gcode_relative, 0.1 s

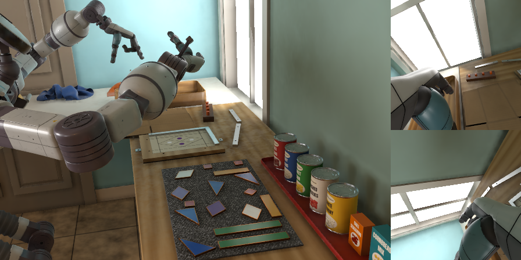R 791 -15 396, 1 92 38, 74 25 -62, 85, tips 21 -14 152, 22 129 153, 8 54 93. L 616 440 294, 3 -17 -99, -98 -18 0, 83, tips 21 14 152, 22 -125 154, 8 -55 93. Camera 448 -1509 641, 22 91 -35, 97 -26 -6

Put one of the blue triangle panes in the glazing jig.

T1 G91 G1 X11.9 Y-20.4 Z13.3 A8.7 B7.6 C-1.6 S85.7
